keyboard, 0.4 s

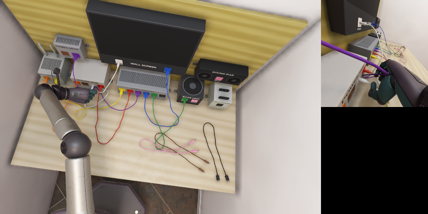R -262 1077 433, 24 89 39, 97 -18 -17, 7, tips 18 32 107, 18 63 108, 6 43 74, -10 40 66, -22 39 59. Base. Camera 1158, 10 94 32, 99 -11 0

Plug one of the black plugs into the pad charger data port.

> a8 r20 s61
